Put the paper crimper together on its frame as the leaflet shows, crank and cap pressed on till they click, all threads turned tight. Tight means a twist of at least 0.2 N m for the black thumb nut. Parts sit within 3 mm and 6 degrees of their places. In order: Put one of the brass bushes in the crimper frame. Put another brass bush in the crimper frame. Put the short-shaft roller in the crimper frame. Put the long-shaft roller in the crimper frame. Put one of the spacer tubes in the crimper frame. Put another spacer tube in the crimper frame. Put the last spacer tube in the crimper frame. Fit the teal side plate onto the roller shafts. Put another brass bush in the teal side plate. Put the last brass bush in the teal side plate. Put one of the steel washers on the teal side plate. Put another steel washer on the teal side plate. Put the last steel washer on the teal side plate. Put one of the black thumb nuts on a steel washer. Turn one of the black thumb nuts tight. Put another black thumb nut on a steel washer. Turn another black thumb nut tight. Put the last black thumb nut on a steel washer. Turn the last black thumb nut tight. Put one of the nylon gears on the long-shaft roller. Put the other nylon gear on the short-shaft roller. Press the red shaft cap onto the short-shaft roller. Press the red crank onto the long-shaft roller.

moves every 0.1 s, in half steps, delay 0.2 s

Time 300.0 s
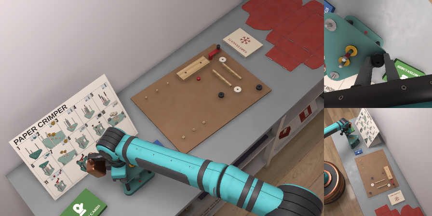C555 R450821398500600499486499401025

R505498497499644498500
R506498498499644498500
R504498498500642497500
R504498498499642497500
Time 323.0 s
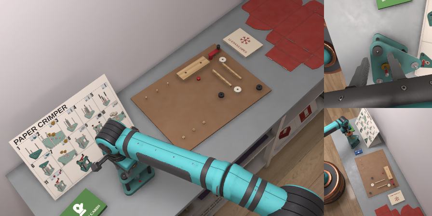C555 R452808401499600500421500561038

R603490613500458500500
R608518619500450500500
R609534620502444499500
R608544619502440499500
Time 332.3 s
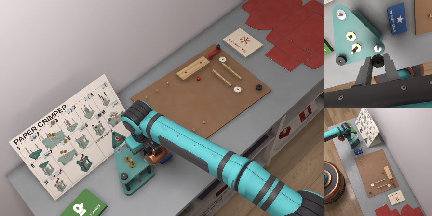C555 R470810415500600500580500561024

R500512500
R500512500
R501512498
R503512500
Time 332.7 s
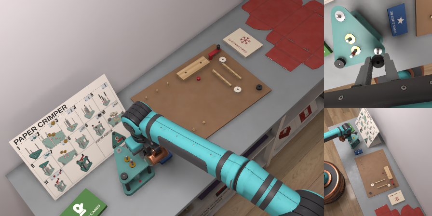C555 R470812416500600500580500561024

R504514498
R503514500
R501514498
R501512498
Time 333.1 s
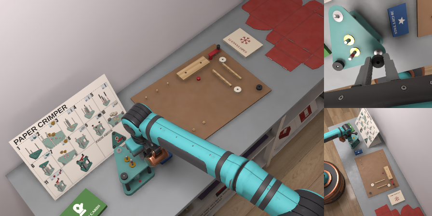C555 R470815416500600500580500561024

R501512498
R503512500
R503512500
R503514500
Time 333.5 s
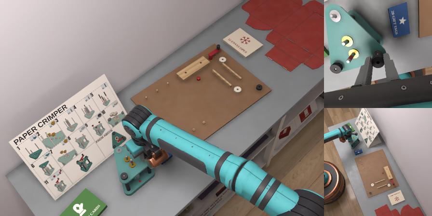C555 R469818416500600500580500561024

R502514497
R502512497
R501508498
hold
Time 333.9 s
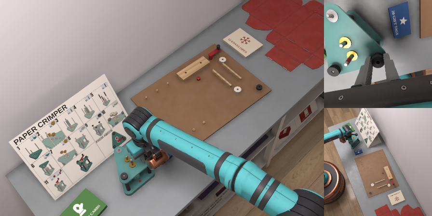C555 R469820416500600500580500561024

hold
R503498500500508500506
R503498500500544500500
R503498500500586500500
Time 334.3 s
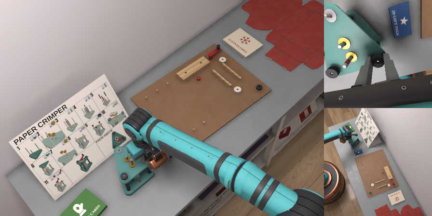C555 R469821416500600500580500561024

R503498499500618500500
R503498499500634500500
R502498499500638500500
R502498498500640500500
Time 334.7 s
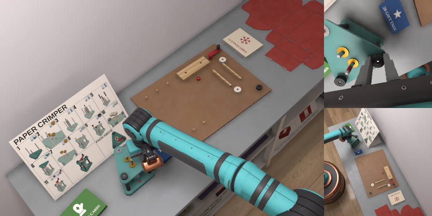C555 R469821416500600500598500520024

R502498498500640500500
R503498497500640500500
R504498498500640500500
R503498498500640500500
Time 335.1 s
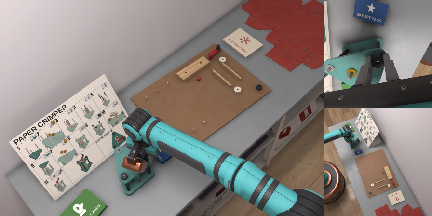C555 R469821416500600500579500438024

R503498497500640500500
R504498498500640500500
R503498499500640500500
R502498498500640500500
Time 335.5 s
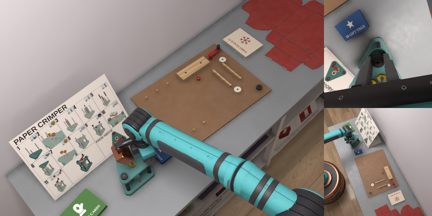C555 R469821416500600500523500403024

R504498498500640500500
R503498497500640500500
R504498498500640500500
R503498498500640500500
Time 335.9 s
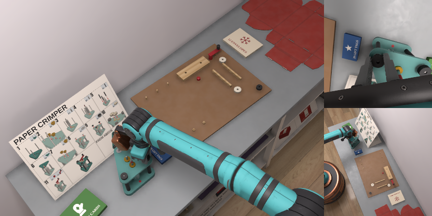C555 R469821416500600500448500415024

R503498497500640500500
R504498498502640501500
R503498499502640501500
R502498498500640500500
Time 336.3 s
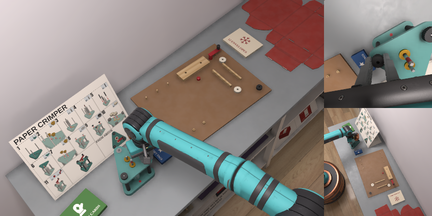C555 R469821416500600500401500485024

R502498498500642500500
R503498497500642500500
R504498498500640500500
R503498498500640500500
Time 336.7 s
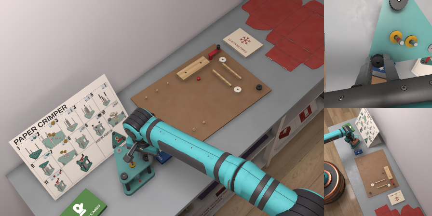C555 R469821416500600500414500550023

R503498497500640500500
R504498498500640500500
R503498499500640500500
R502498498500634500500
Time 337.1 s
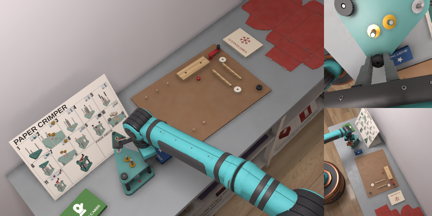C555 R469821416500600500474500596023

R502498498500598500500
hold
hold
hold
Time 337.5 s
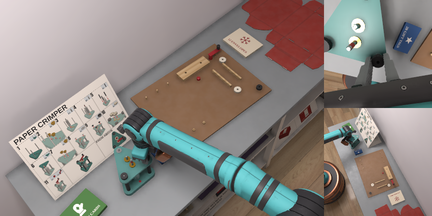C555 R469821416500600500539500592023

hold
hold
R504498498499454498510
R504498498499408498500
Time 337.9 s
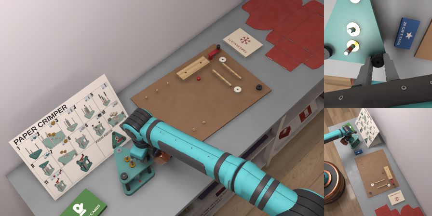C555 R469821416500600500544500590024

R504498498500368500500
R502498499500354500500
R502498498500350500500
R500498498500350500500
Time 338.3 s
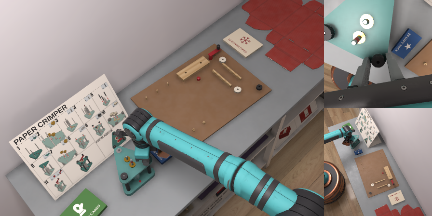C555 R470821416500600500477500597033

R501498498500348500500
R503498499500348500500
R503498500500348500500
R502498499501348502500
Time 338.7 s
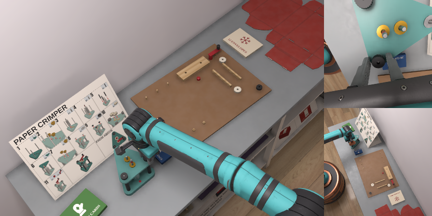C555 R469821416501600500412501548033

R502496499501348502500
R502496498500348502500
R502496498500350500500
R502498499500350500500
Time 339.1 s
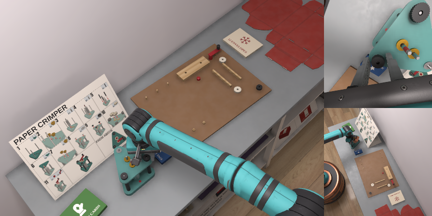C555 R469821416500600500403500477033

R503498499500350500500
R503498500500348500500
R503498500498348501500
R502498499498348501500
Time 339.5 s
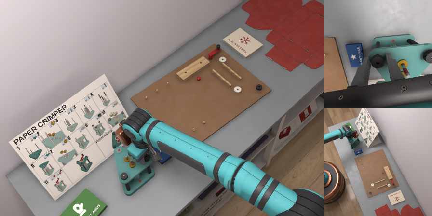C555 R469821416500600500461501408033

R502498499498348501500
R502496498500348500500
R502496498500348500500
R503496499500348500500
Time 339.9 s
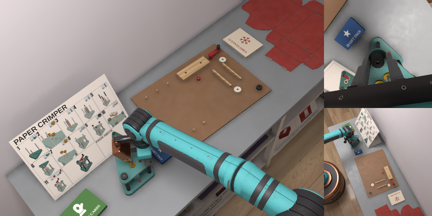C555 R469821416500600500533500406033

R503498499500350500500
R503498500500350500500
R502498499500350500500
R502498499500348500500
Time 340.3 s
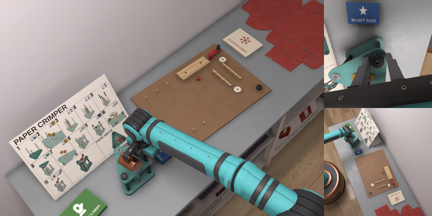C555 R470821416500600500596500471033

R502498498500348500500
R502498498500356500500
R502498499500394500500
hold
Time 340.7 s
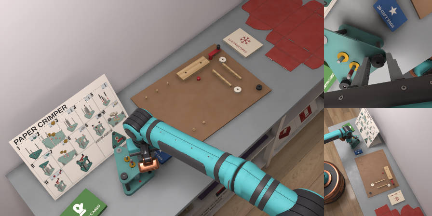C555 R469821416500600500591500542033

hold
hold
hold
hold
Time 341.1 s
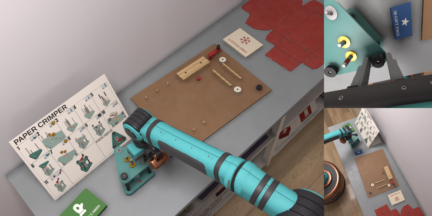C555 R469821416500600500577500564033

R501496498500544500487
R501496498500586500500
R503498500500622500500
R503498499500636500500
R503498499500640500500
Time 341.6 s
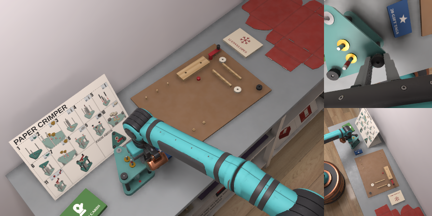C555 R469821416500600500594500534025

R502498498500642500500
R502498498500642500500
R504498499500642500500
R504498498500642500500
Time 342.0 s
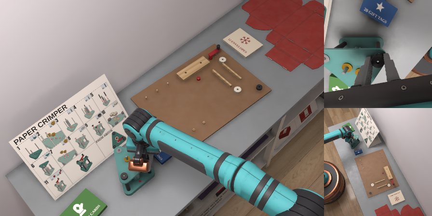C555 R469821416500600500591500458025

R503498498500642500500
R504498498500642500500
R504498498500642500500
R503498499500640500500
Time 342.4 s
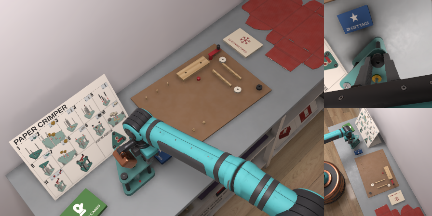C555 R469821416500600500544500410025

R504498499500640500500
R504498498500640500500
R503498497500642500500
R504498498500642500500
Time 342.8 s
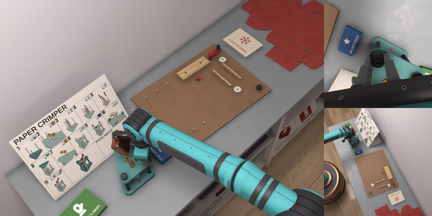C555 R469821416500600500459500409025

R503498498500642500500
R503498497500642500500
R504498498500642500500
R503498497500642500500
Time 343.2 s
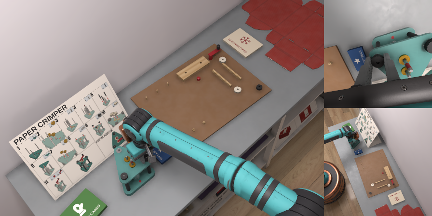C555 R469821416500600500410500455025

R503498496500642500500
R502498498500640500500
R503498497500640500500
R503498497500640500500
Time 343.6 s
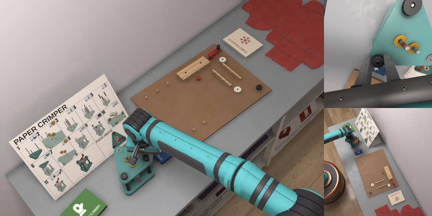C555 R469821416500600500409500541025

R502498496500642500500
R503498497500642500500
R502498497500642500500
R501498498500642500500
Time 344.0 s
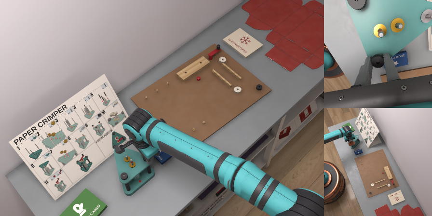C555 R470821416500600500455500589025

R502498498500634500500
R502498498500598500500
R502498498500556500500
hold
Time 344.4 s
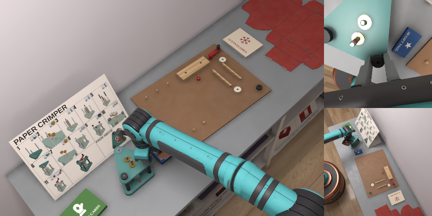C555 R470821416501600500529500596025

hold
hold
hold
R502498499500454500510
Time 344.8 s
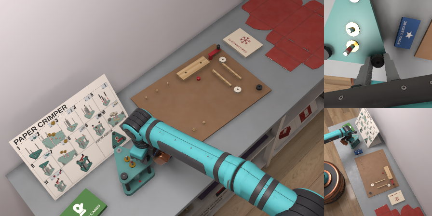C555 R470821416501600500544500590025

R502498499500406500508
R502496499501366502500
R502496499501354502500
R502496498500350500500
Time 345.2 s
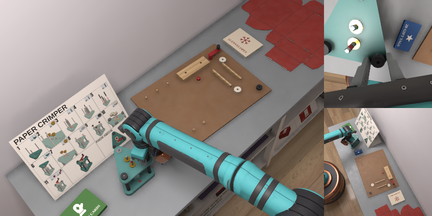C555 R469821416500600500508500600033

R502498498500350500500
R503498499500348500500
R503498499500348500500
R501498499500348500500
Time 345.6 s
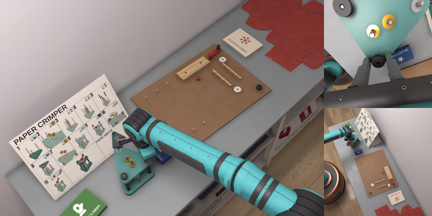C555 R469821416500600500440500580033

R502498499500348500500
R502498499500348500500
R504496499500348502500
R502496498500348502500
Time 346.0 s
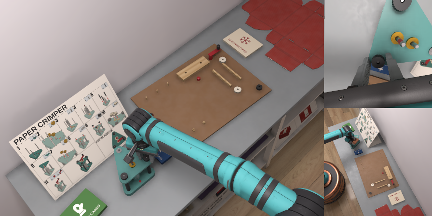C555 R469821416501600500400501508033

R502496499500350502500
R503498499500350500500
R503498500500350500500
R502498499500348500500
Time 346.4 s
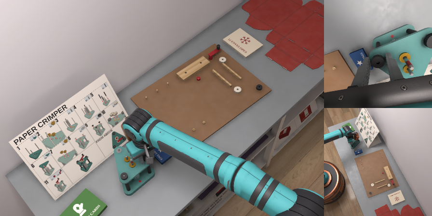C555 R469821416500600500427500431033

R502498499500348500500
R501498498498348501500
R502498498498348500500
R502496498498348500500
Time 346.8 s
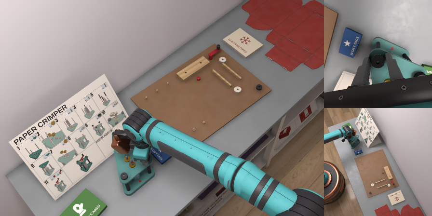C555 R469821416500600500513500401033

R503496499500348500500
R503496499500348500500
R503498500500348500500
R502498499500350500500
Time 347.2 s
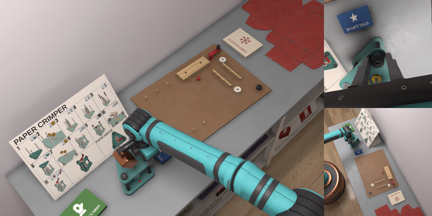C555 R469821416500600500576500435033

R502498499500350500500
R502498500500350500500
R502498498500356500500
R502498499500394500500
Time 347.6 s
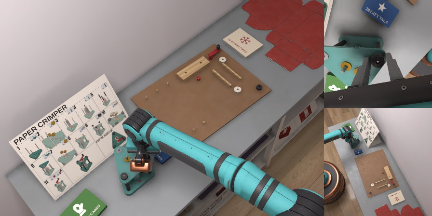C555 R469821416500600500599500512033

hold
hold
R503498500500494500500
hold
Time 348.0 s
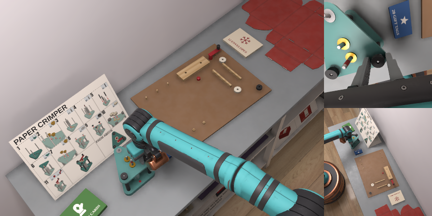C555 R469821416500600500577500564033

hold
R501496498
hold
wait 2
R501496498
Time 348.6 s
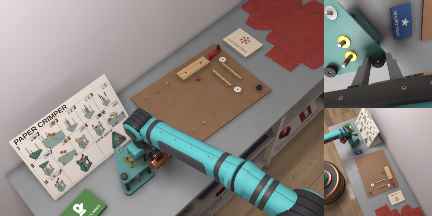C555 R469821416500600500577500564033

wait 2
R501498498500544500488
R501498498500586500500
R503498500500624500500
R501498498500636500500
R501498498500640500500
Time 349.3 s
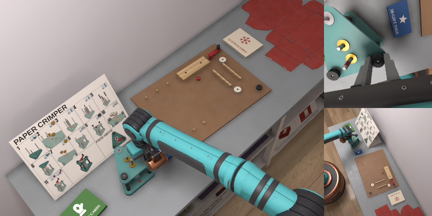C555 R469821416500600500594500534025

R502498498500642500500
R502498498500642500500
R501498498500642500500
R501498497500640500500
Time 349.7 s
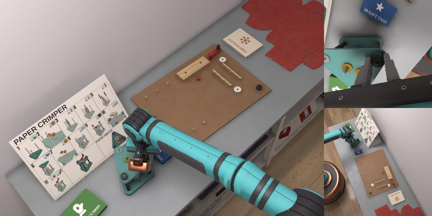C555 R469821416500600500594500467025

R503498498500640500500
R503498497500642500500
R502498497500642500500
R503498497500642500500
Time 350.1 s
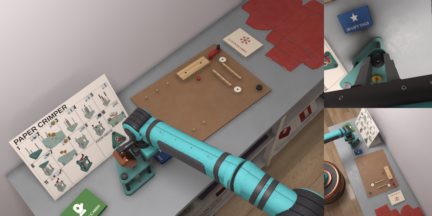C555 R469821416500600500535500406025

R503498496500642500500
R502498498500642500500
R503498497500642500500
R503498497500640500500
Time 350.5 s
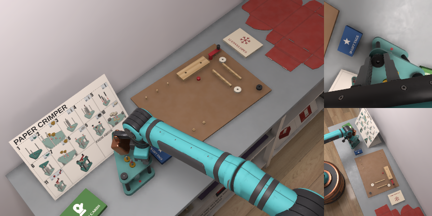C555 R469821416500600500459500409025

R502498496500640500500
R503498497500640500500
R502498497500642500500
R501498496500642500500
